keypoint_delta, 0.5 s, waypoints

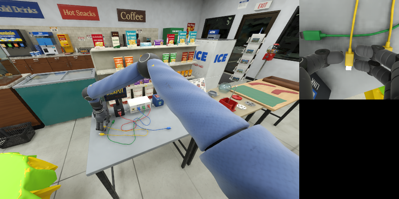R -377 672 588, 1 100 3, -16 3 -99, 18, tips 0 -21 157, 15 20 159, -15 20 159. Base. Head -14 33. Camera 686, 0 55 83, 100 0 0

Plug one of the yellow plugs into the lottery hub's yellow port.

R500508500499499495501499504t500504501i500496501m500496501 B500500500
